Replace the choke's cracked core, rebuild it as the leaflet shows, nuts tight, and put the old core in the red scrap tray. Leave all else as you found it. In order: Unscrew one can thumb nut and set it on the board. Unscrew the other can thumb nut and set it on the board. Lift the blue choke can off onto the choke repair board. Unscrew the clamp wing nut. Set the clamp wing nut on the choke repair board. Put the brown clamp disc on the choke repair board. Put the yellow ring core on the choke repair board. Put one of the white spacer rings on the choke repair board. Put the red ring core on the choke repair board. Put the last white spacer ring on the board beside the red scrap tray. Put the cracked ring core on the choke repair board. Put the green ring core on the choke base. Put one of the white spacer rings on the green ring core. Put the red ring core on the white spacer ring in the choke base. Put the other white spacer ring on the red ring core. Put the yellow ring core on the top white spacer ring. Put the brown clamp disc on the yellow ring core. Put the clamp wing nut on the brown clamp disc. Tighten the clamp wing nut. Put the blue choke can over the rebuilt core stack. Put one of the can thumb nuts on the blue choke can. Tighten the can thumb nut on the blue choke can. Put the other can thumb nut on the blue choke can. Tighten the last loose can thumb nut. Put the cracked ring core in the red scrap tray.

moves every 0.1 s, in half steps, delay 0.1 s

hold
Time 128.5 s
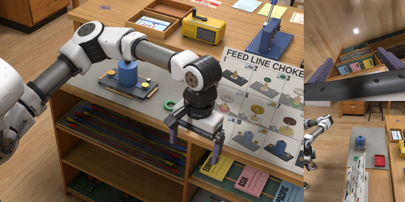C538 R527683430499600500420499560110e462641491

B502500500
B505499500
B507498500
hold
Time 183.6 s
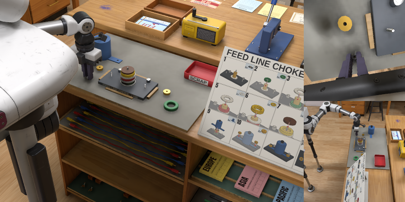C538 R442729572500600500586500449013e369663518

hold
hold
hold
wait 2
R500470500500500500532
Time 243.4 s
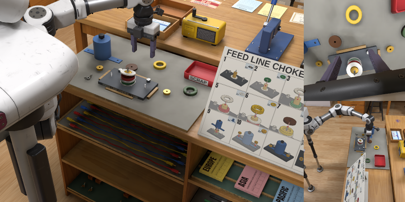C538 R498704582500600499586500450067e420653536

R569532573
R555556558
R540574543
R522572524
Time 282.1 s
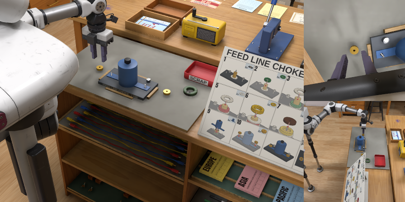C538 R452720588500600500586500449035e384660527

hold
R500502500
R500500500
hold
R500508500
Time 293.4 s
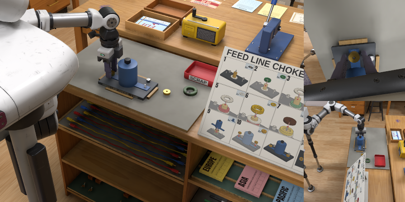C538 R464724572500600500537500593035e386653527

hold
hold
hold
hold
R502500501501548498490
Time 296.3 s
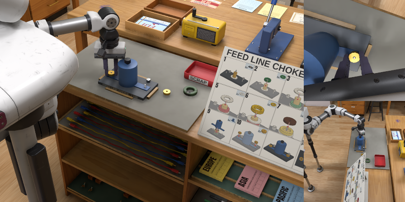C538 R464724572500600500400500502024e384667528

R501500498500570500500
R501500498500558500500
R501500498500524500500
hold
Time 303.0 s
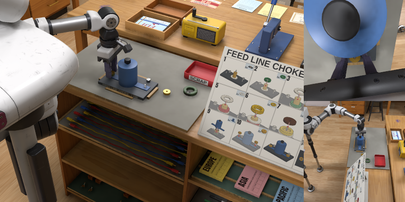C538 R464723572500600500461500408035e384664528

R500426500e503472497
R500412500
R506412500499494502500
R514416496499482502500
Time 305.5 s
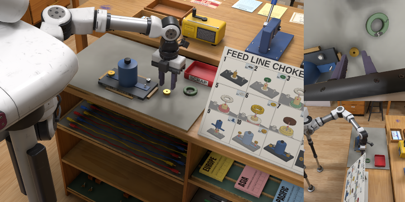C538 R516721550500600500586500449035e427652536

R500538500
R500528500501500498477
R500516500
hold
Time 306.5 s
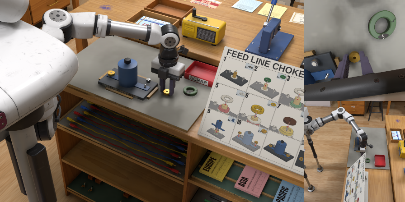C538 R516728550501600500586500449026e427655536

R490450502499454502500
R473436503500426500500
R454444505500408500500
R438460507500398500500e441470489
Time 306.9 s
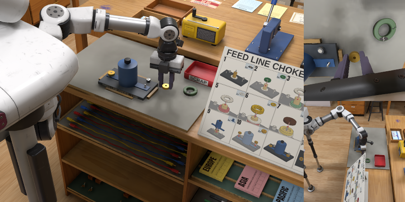C538 R513719550500600500599500484026e422647534

R431474506498398499500e433490492
R435490507498412499500e437498493
R448496505499430502500e450512496
R470500504499458502500e470518501
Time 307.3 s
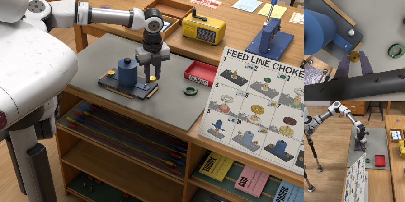C538 R500714552501600500588499548026e410646532

R489502501
hold
hold
hold
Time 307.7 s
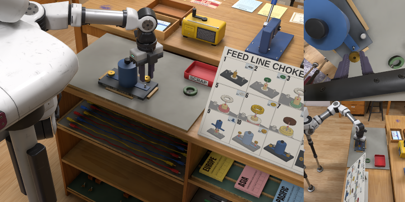C538 R497714552500600500581500558026e409647533

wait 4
R495510506
R490518512
R491522511
R496520505
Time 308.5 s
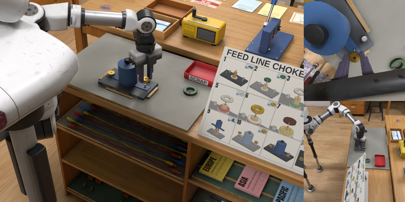C538 R496717553500600500581500558026e408649533

R500516500
R501514498
R501510498
R500508500
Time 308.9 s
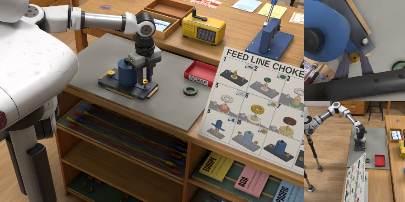C538 R496720553500600500581500558026e408650533

hold
hold
R500500500
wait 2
R500506500
R500512500500508500500
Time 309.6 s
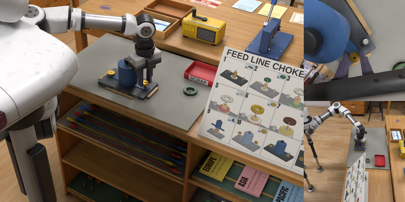C538 R496721553500600500581500558026e408651533

R500512500500550500500
R502504501500596500500
R502502501502622501500
R502502501502628501500
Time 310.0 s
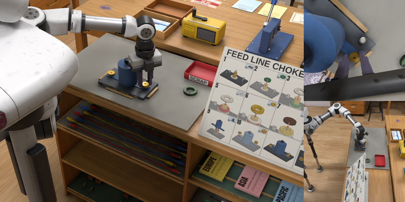C538 R496722553500600500596500529026e408653534

R500502500502628501500
R500502500500628500500
R500502500500628500500
R500500500502628501500
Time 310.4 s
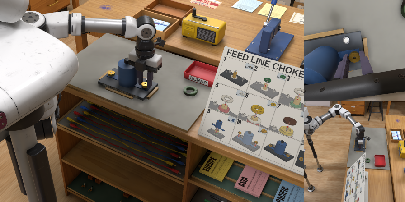C538 R496722553500600500576500435026e407658535

R500500500502628501500e499526504
R500500500502620501510
R500500500502578501500
R500500500501532498500
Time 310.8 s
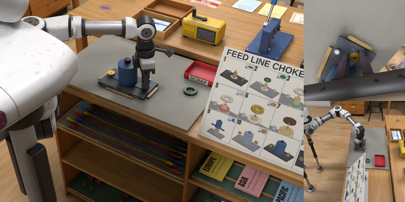C538 R496722553500600499502499400026e407662536

hold
hold
R500500500502500501500
R497500500
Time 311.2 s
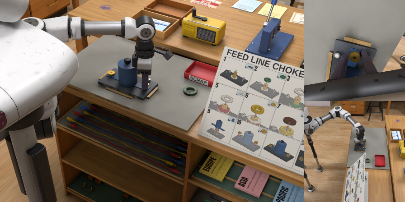C538 R496722553501600500496500400036e407662536

R485500495
R478500489
R505500488
R540500490
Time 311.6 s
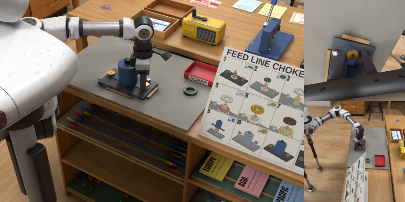C538 R493722552500600501496501400036e405661535

R549500487
R531500479
R512500465
R501500456
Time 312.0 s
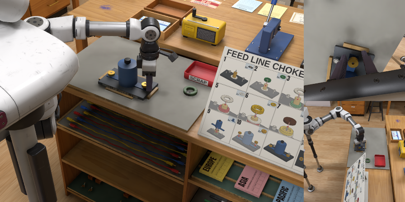C538 R501723550500600501496501400037e411661536

R490500462
R481500479
R463500491
R443500501
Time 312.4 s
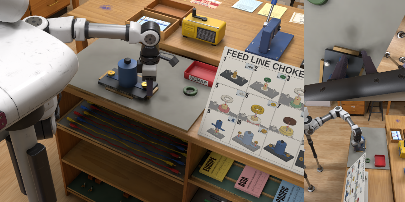C538 R499723543501600501495501400035e407661535

R448500511
R470500519
R487502534
R499502544
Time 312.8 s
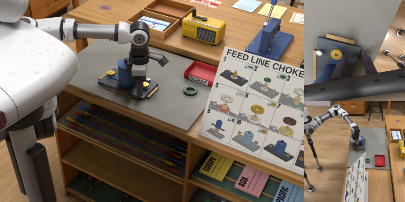C538 R491723545500600500495500400035e400661534

R510502538
R520500523
R540500509
R559500499
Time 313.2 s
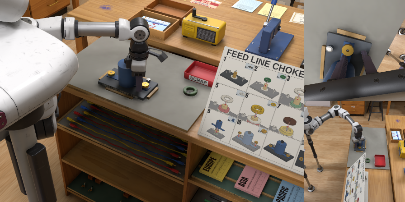C538 R492723551499600500496500400036e404661535

R553500488
R533500481
R513500466
R501500456
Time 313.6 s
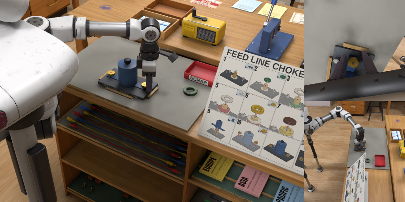C538 R501723550500600501496501400036e411661536

R489500461
R483500477
R463500491
R443500501
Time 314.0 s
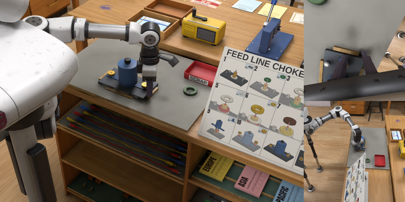C538 R499723543501600501495501400035e407660535

R448500511
R469500518
R488502532
R497502543
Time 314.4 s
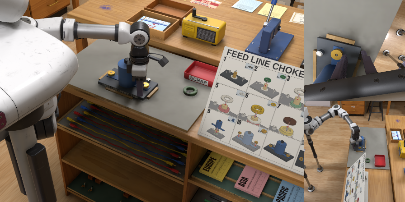C538 R491723545500600500495500400035e400661534

R510502538
R520502526
R542500510
R556500503
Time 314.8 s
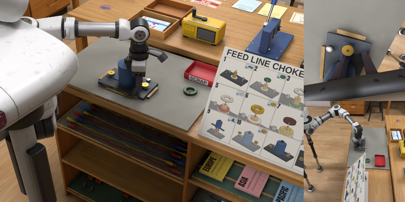C538 R492723552500600500496500400036e404661535

R534500503
R498500509498494499500
R482500511498454499500
R492500506500410500500
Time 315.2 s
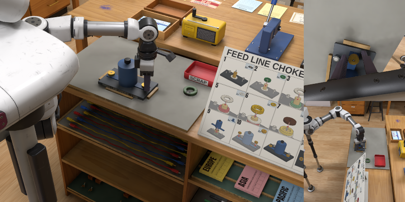C538 R496723553500600500500500400036e407661536

R500500500500386500500
R501500498500382500500
R499500502500380500500e497490497
R500500500500380500500
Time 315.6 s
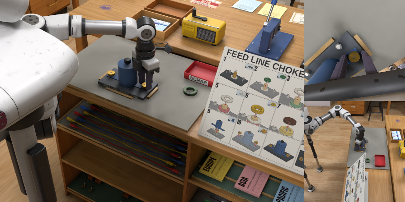C538 R496723553500600500570500429036e407658535

R500500500498380499500
R500500500498380499500
R499500502500380500500
R500500500500380500500
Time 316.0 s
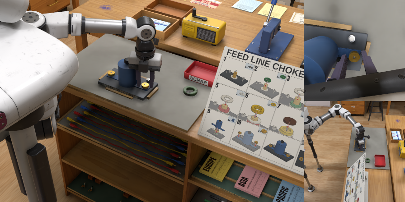C538 R496723553500600500600500505036e408654534

R501498498500380500500
R500500500500388500477
R500500500500428500500
R500500500500470500500
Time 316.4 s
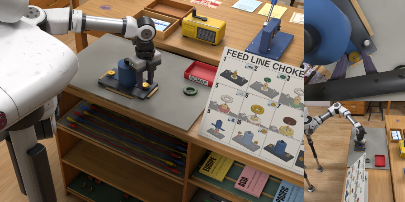C538 R496723553500600500567500575036e409650533

hold
hold
hold
hold
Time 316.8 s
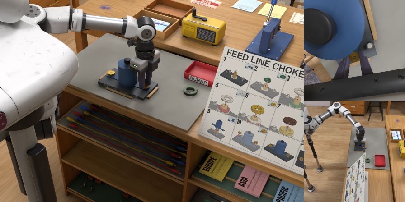C538 R496723553500600500562500578024e409650533

hold
R500500500500548500500
R500500500500596500500
R500500500500622500500
R500500500500624500500
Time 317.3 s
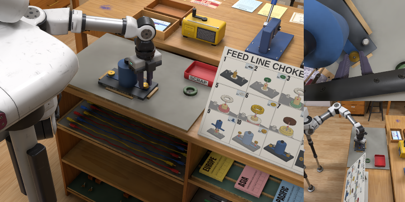C538 R496723553500600500593500536024e408653534

R500500500500626500500e495530506
R500500500500624500500
R500500500502624501500
R500500500503624500500
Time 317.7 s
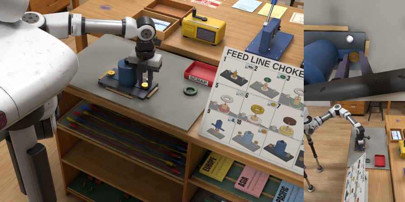C538 R496723553500600500588500452024e407658535

R500500500500626500500
R500500500500624500500
R500500500502624501500
R500500500502624501500
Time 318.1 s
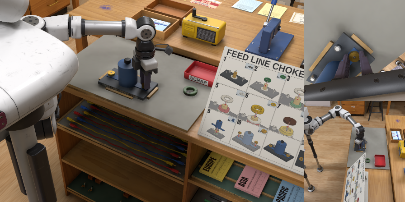C538 R496723553500600500520500402024e407661535

R500500500502626501500
R500500500500626500500
R500500500501624498500
R500500500501624498500
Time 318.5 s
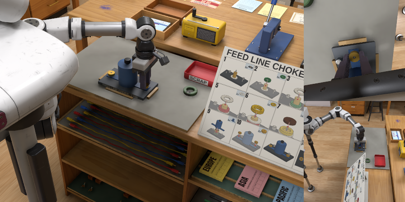C538 R496723553500600500438500422024e407663536

R500500500503624500500
R500500500503624500500e499516502
R500500500503624500500
R500500500500618500500
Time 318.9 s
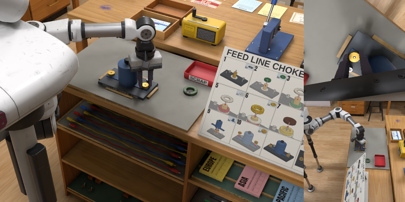C538 R496723553500600500400500496024e407666536

R500500500500578500500
hold
hold
R500500500500500500500
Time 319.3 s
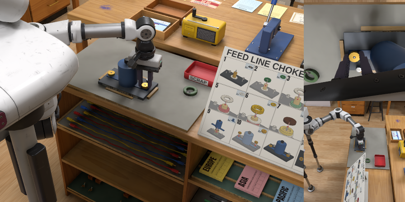C538 R496723553500600500405500530024e407667536

hold
R500500500500520500500
R500500500500558500500
R500500500500566500500
R500500500500540500500
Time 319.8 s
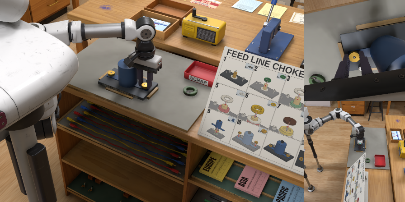C538 R496723553500600500417500556024e407667536

hold
hold
R500500500500528500500
R500500500500550500500
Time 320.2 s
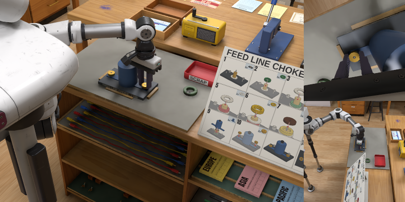C538 R496723553500600500424500565024e407667536

R500500500502542501500
hold
R500500500500506500500
hold
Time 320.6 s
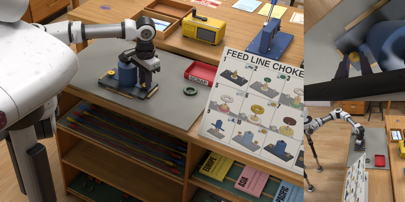C538 R496723553500600500437500578024e407667536

hold
hold
R500500500500528500500
R500500500500550500500
R500500500501542498500
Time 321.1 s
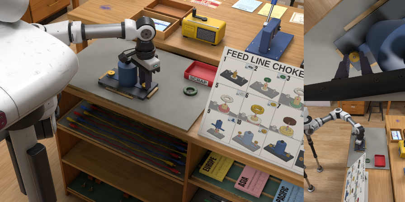C538 R496723553500600500447500585024e407668536

R500500500501520498500
hold
hold
R500500500500518500500
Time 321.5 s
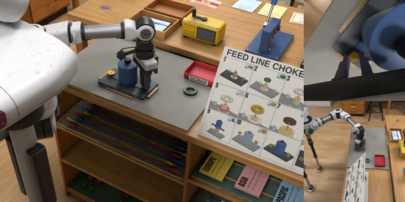C538 R496723553500600500458500591024e406668536

R500500500500532500500
R500500500502528501500
hold
hold
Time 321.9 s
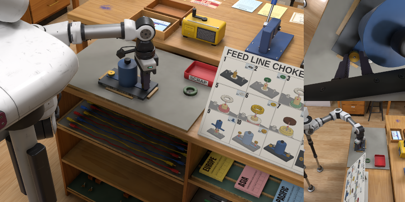C538 R496723553500600500470500595024e407668536

R500500500500504500511
hold
hold
hold
hold
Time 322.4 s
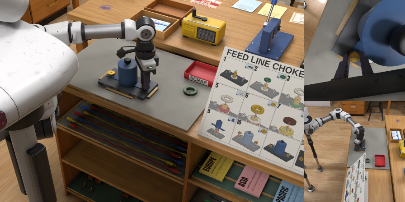C538 R496723553500600500471500596035e407668536

hold
R500498500500500500500
R503484500500498500500
R510468501500494500500
